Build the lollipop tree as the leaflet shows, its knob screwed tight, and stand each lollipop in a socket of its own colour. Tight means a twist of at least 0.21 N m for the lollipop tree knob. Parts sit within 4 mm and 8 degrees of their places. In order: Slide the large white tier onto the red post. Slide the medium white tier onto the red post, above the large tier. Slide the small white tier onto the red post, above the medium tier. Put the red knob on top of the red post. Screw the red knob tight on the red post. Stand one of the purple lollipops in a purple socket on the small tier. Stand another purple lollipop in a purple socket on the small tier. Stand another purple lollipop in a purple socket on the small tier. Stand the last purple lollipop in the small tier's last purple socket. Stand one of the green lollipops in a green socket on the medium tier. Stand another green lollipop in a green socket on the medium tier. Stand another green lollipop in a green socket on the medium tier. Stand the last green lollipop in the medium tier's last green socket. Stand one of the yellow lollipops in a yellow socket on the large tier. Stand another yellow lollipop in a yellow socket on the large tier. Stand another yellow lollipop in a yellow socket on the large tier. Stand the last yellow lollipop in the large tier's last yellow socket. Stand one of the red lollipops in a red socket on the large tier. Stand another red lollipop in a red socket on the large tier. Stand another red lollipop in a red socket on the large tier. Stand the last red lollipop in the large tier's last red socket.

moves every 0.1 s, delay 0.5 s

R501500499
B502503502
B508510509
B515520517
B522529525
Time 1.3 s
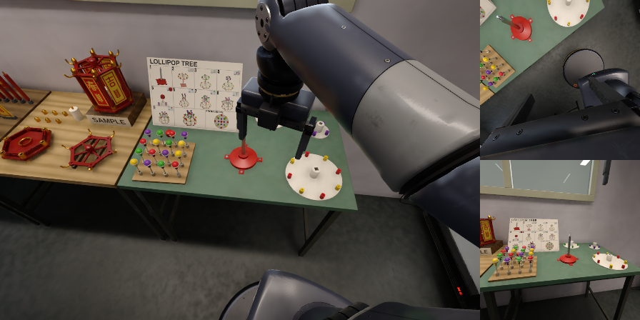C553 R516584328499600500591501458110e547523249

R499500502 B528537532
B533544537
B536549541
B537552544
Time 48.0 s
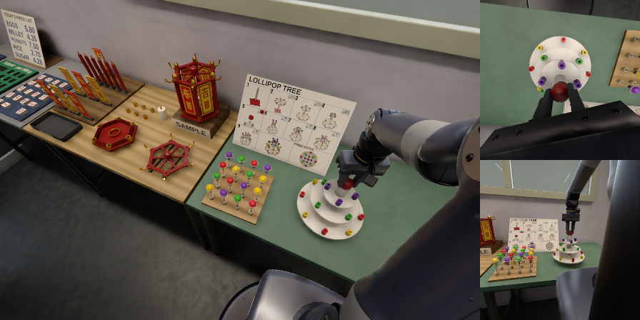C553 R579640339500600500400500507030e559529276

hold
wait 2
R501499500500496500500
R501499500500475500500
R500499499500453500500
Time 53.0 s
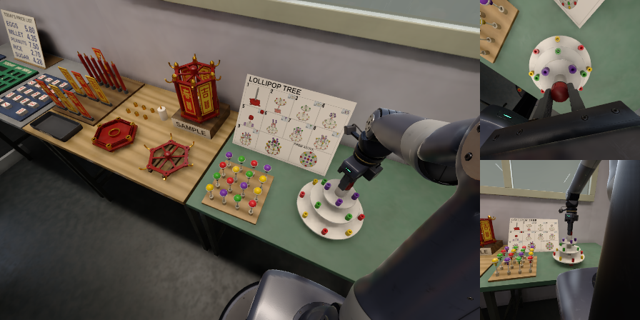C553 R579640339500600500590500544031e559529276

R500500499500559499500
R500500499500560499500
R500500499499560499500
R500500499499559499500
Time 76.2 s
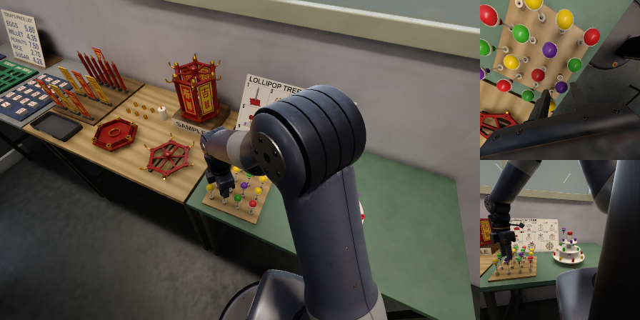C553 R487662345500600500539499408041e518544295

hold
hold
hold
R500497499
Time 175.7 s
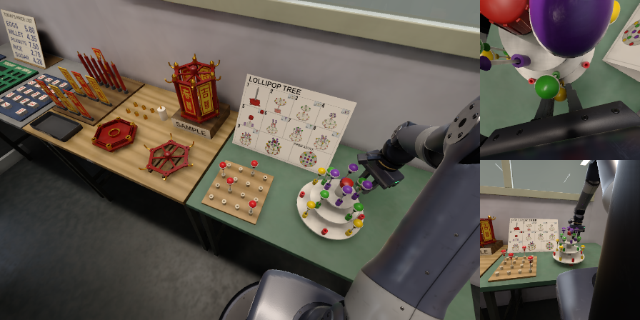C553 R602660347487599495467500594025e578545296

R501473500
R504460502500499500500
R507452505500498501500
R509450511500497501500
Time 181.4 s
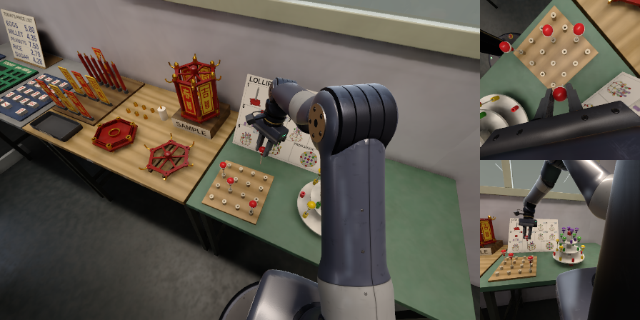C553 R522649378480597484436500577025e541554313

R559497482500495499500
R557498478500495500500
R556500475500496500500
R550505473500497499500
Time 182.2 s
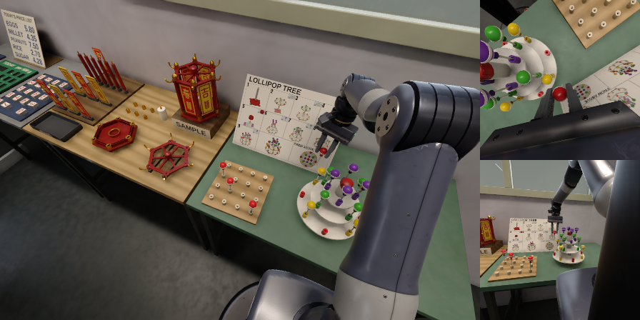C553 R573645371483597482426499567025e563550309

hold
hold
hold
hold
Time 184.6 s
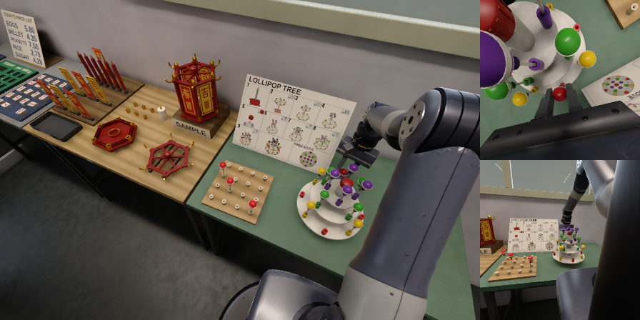C553 R589660361484597481424500565028e574553308

R489461504501503500500
R478457509501507500500
R465459511500509499500
R453467511500511499500
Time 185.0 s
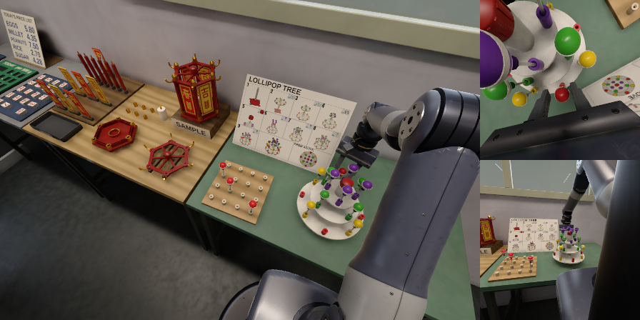C553 R589660361484597481424500565041e574553308

R444477509501513499500
R440485505501515499500
R439493501501516499500
R439500499501516499500
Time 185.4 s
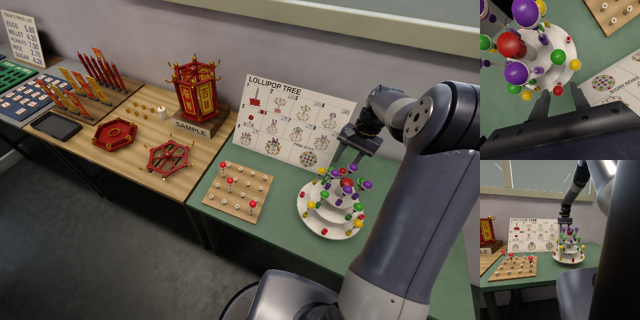C553 R584645363484597483427500569041e569547303

R439506496501516500500
R440510494501517500500
R441514492501517499500
R442517491501515499500
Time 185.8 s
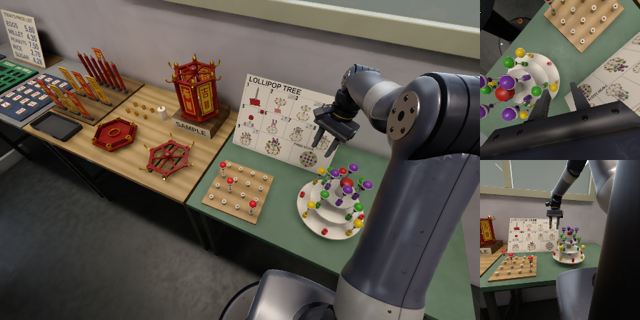C553 R561634367483598487442501581041e558541299

R444520490501514499500
R445524488500513499500
R447526487500511500500
R450527487501509500500
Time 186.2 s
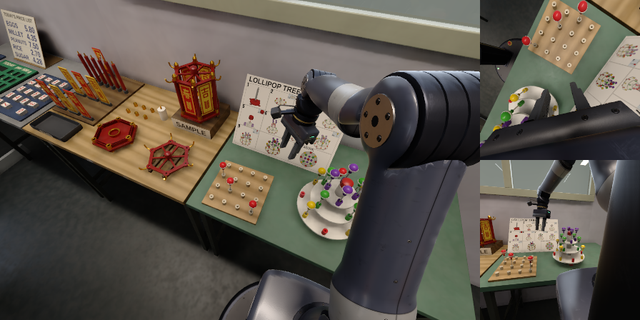C553 R534636366482598493464500593041e547538296

R462526489501506500500
R475521491500503500500
R488512495
R497503498
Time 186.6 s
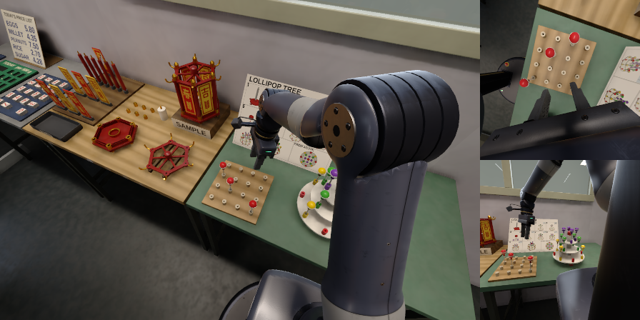C553 R509645362483598497485500599041e536539296

hold
hold
hold
hold
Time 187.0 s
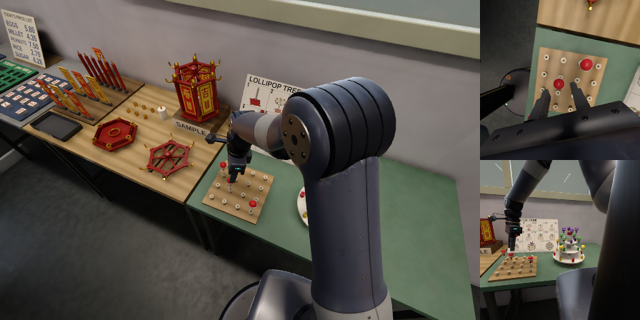C553 R492657357483599499494500600041e527543299

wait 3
R502508500
R502516501
R502518501
R501516500
R501511499
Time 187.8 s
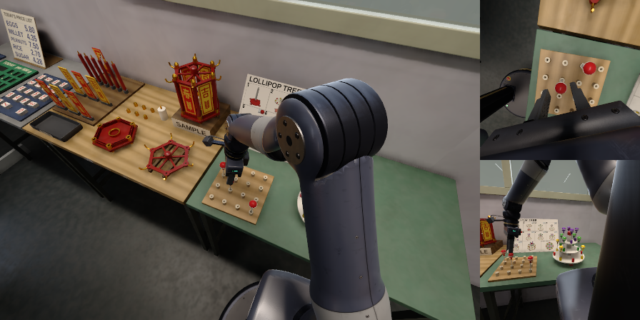C553 R491658357483599499494500600041e526544299

R501506499500500501478
hold
hold
R500499499
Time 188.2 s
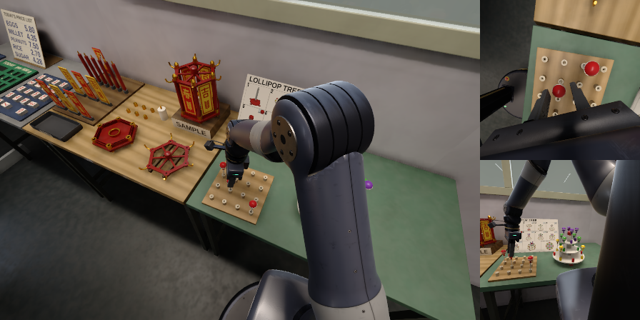C553 R492664357483599499494500600041e525547302

hold
hold
R500497499500500500493
R501485499500500500504
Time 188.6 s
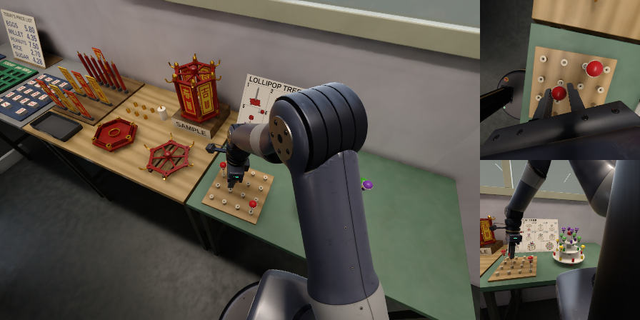C553 R492667357482598499494500600026e525548304

R502471498
R507458494501502500500
R514452488500503499500
R526454479500504499500
R536460471500504500500
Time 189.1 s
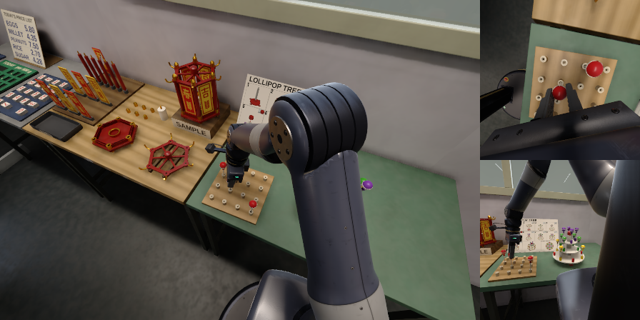C553 R492666357483598499494500600025e525548304

R543467466500505500500
R547474464499506499500
R551480463499507499500
R553484464499507499500
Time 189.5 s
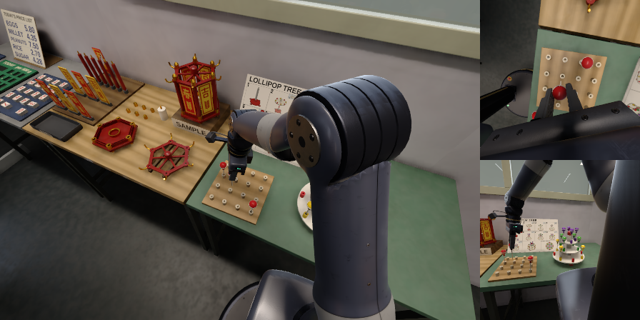C553 R495650355483599500497500600025e529539294

R555487466499507499500
R556489467499507499500
R557491469499507498500
R558493471499508498500
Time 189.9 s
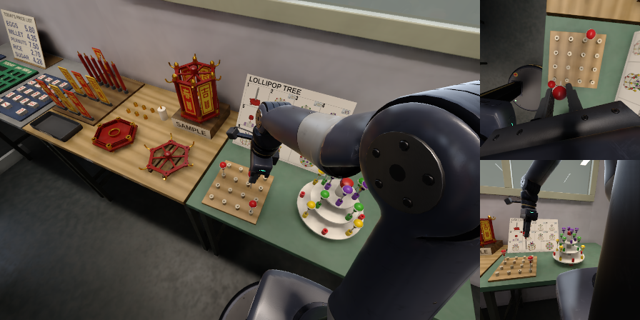C553 R512635341483599501505499600025e541528275

R560494474500508499500
R562495476500507499500
R564497482499507498500
R564499489499507498500
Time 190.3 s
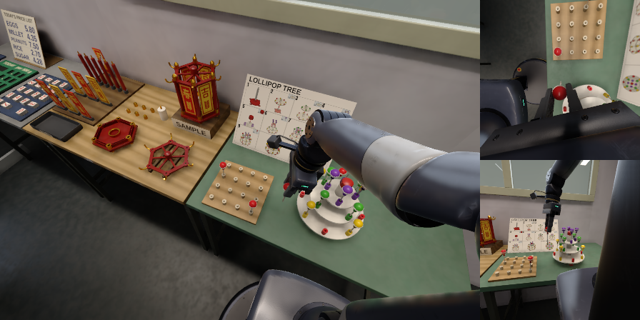C553 R535629327484599503515500599025e548524256

R565502499499507498500
R563507508499506499500
R554516519499505499500
R542526528500505499500
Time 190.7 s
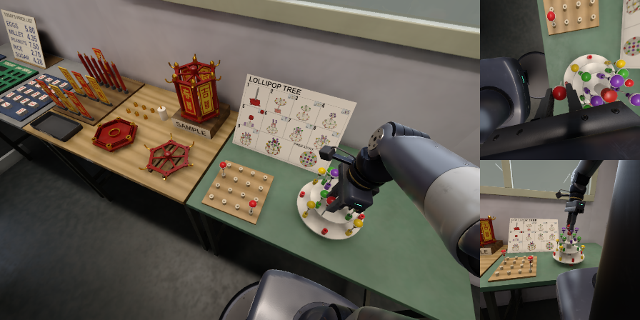C553 R561627316485599505527499596025e548523245

R528539530500504499500
R517548527500503499500
R508547518500502499500
R503538509501501499500
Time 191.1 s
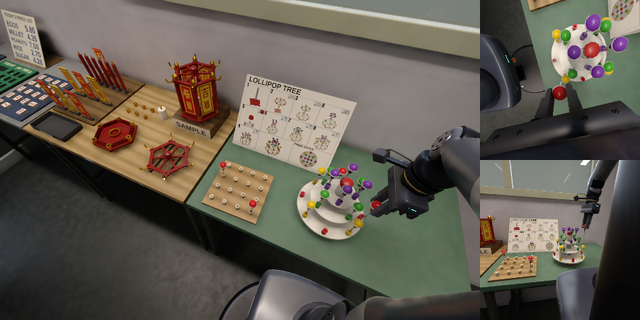C553 R588627315486599505536500593025e555524254

R500521503
R500507500
hold
hold
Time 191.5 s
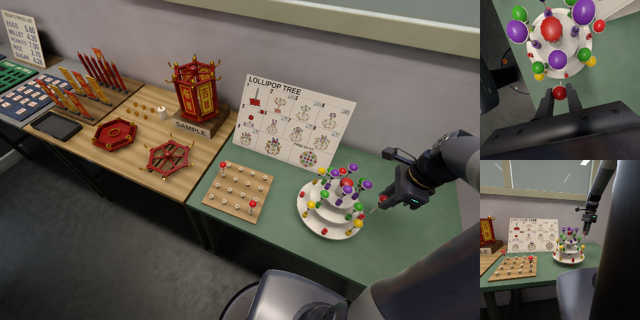C553 R601643326487599505542501591025e569530272

hold
hold
R499500500
hold
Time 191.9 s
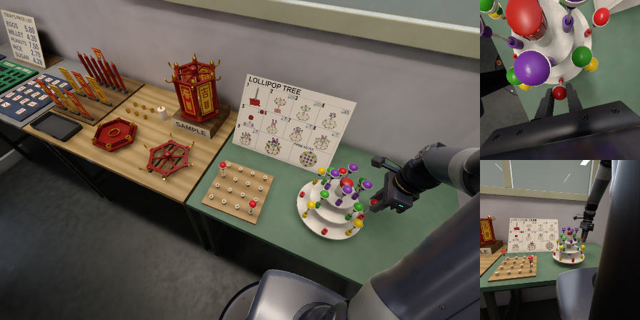C553 R602653328488599506543500590025e574533279

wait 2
R500501500
R501504500
R501508500
R500512500
R500513499
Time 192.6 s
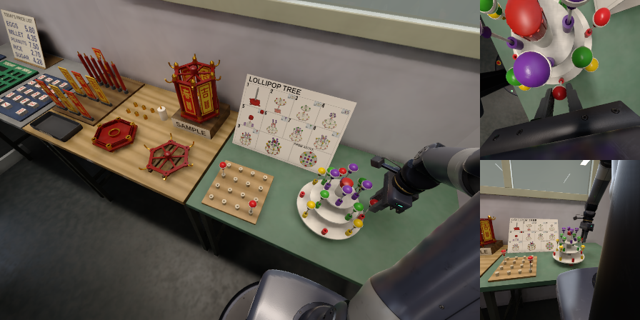C553 R601653329488599506543500590025e574533279

R500511499
R500507499
R500503500500500500516
R500501500
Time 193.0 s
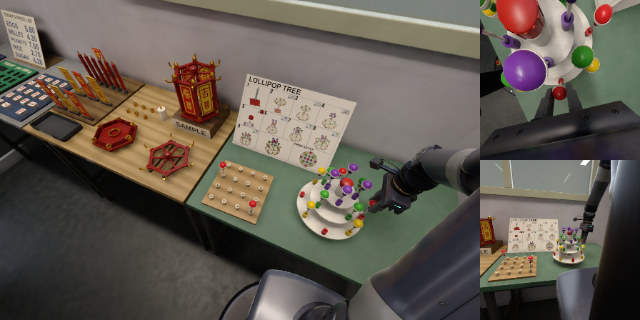C553 R602656329488599505543500590025e575534280

hold
hold
R500497499
R500486499
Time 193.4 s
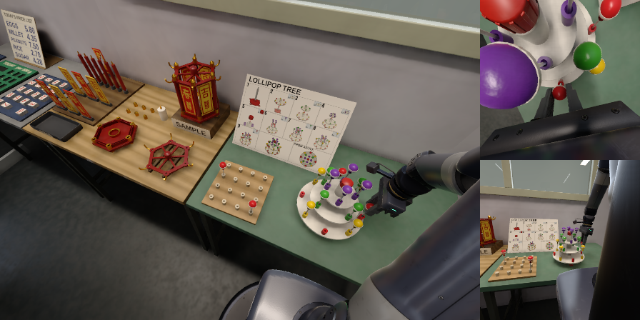C553 R602660329488599506543500590027e577536283

R500472499500501500500
R499458500500505500500
R497449500501508501500
R492445500501511501500
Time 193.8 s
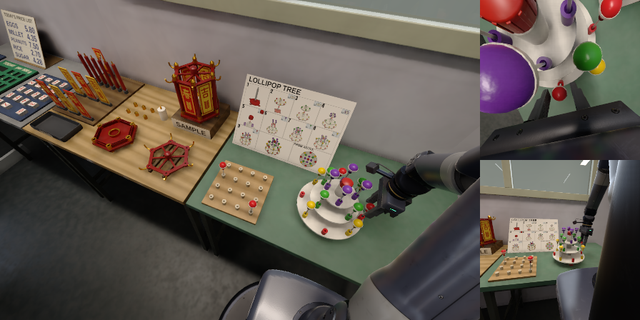C553 R602660329488599505543500590041e577536283

R485445502501513502500
R473455506501514502500
R462466510501515502500
R451478515501517502500
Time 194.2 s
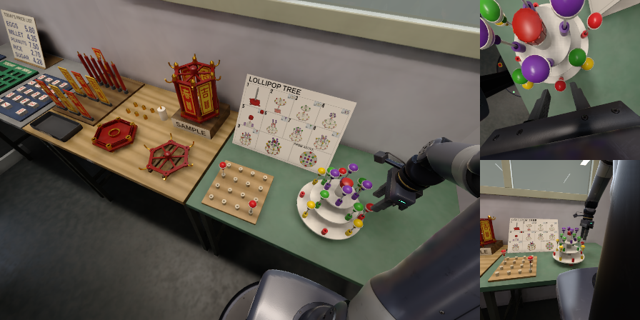C553 R601646329488599506547500588041e572532277

R445489518502519502500
R441496520502520502500
R442500521503521502500
R442504523503522502500
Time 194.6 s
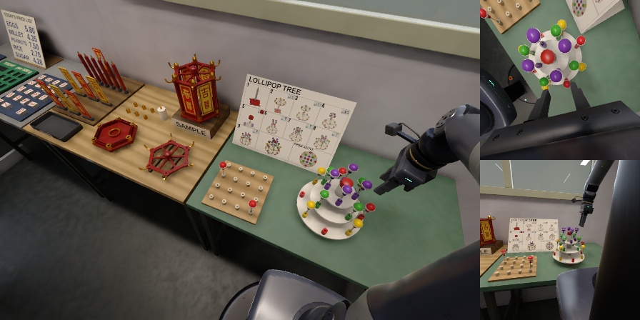C553 R592625331488599511564499577041e561526264

R443506523503522502500
R444507524504522502500
R444508524504523502500
R444510524504523501500
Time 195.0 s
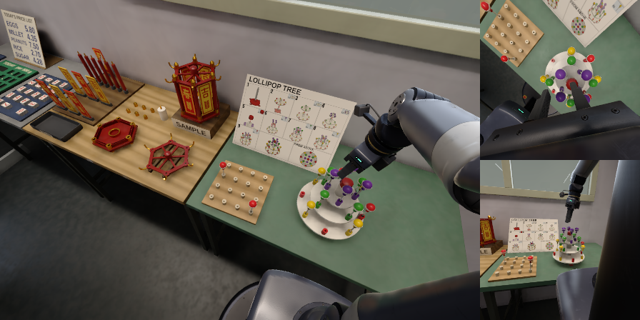C553 R568620339490598516583500556041e553524258

R444512525504522501500
R445513525504520501500
R446515524503520500500
R446517524503519500500
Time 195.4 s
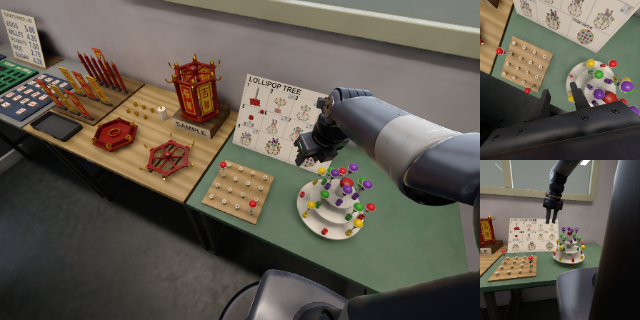C553 R544623349494597524597499525041e549524261

R448520524503518500500
R450525523503517500500
R453530522503515500500
R460537518503512500500
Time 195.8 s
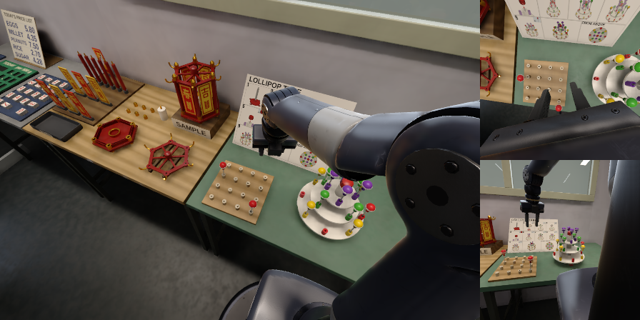C553 R520628359503596529600500493041e541527272

R467543515502510500500
R479540509501506500500
R491533504
R498518501
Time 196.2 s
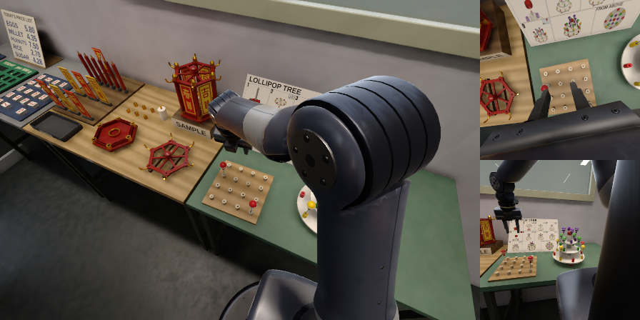C553 R497637369512595530594499466041e527536287

hold
R501500499
hold
hold
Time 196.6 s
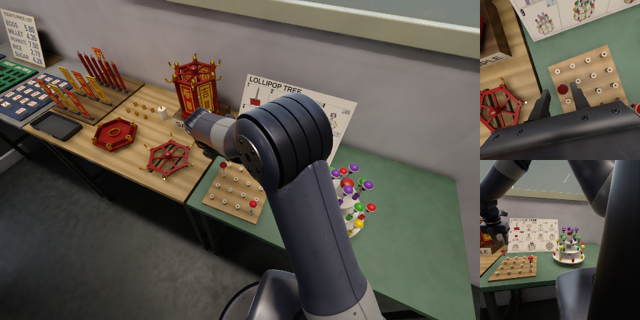C553 R485654375516594530589499454041e514549299

hold
R501499499
R502499499
hold
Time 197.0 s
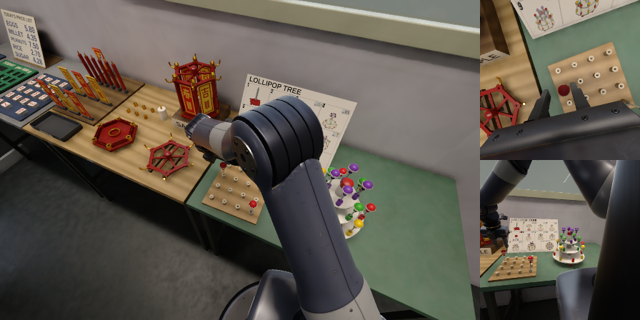C553 R484658375516594530589500455041e513552301

R501499499
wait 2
R500508499
R500517499
R501520499
R501516499
R501511499
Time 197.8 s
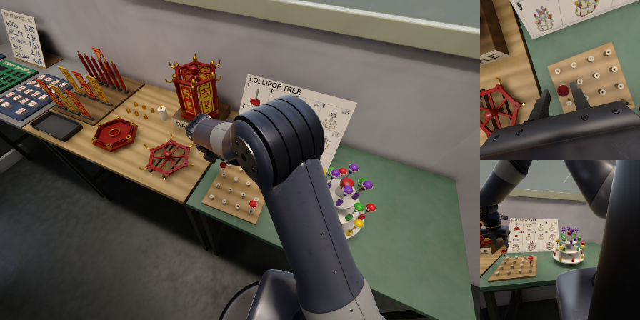C553 R485658375516594530589500455041e513551301

R500506499501500501478
hold
R501500499500500500500
R501499500
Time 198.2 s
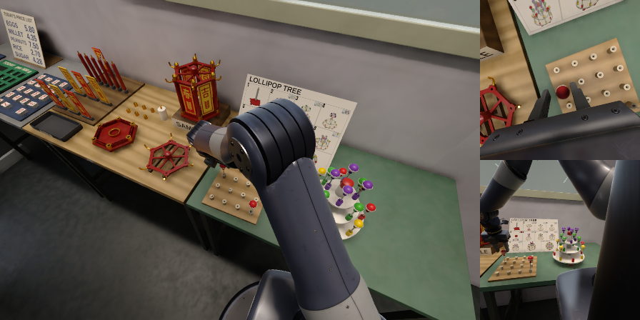C553 R485665375516594530589499455041e511554303

R501497500
R501485499
R501471498500500500493
R504461492500503500504
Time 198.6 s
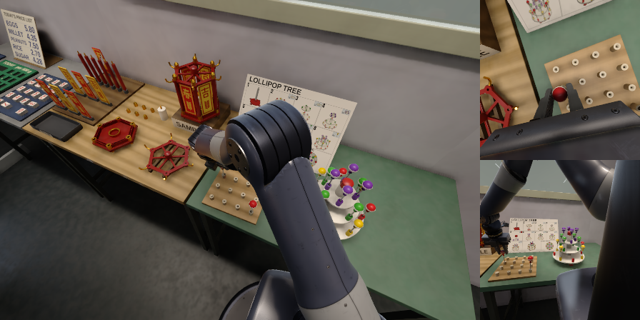C553 R485667375515594531589500455026e511556304

R509458484500506500500
R519461471500508500500
R530468461500510500500
R539478456500512500500
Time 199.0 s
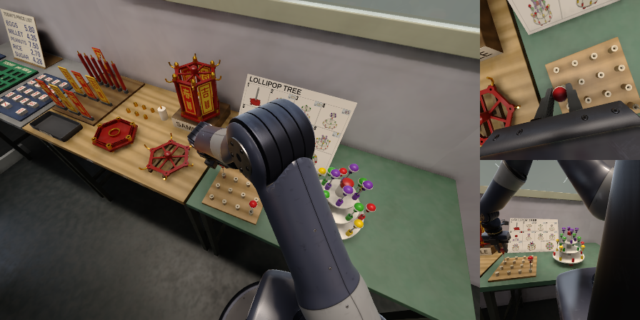C553 R485663375515594530589500455025e511555303

R545487456500514499500
R550493457499516499500
R552497458499516500500
R554501461500516500500
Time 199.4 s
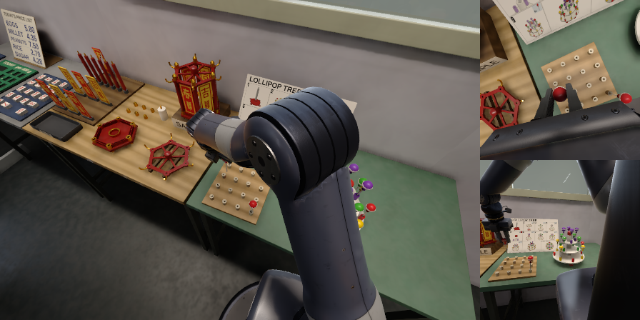C553 R491646366518594529585501447025e517544294

R556504463500517499500
R557506466499516499500
R557507468499515500500
R558509469500514500500
